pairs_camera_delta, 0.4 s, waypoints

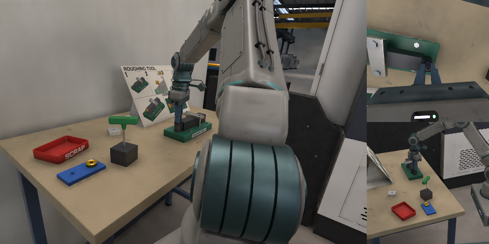R -20 -12 815, -8 94 33, -33 29 -90, 12. Base. Camera 338, 8 -94 -32

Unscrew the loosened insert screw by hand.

position x=+0 y=-2 z=+0 rotation rx=+4.2 ry=-46.0 rz=-16.1 grip=-12 | base forward=+0 left=+0 turn_left=+0.0
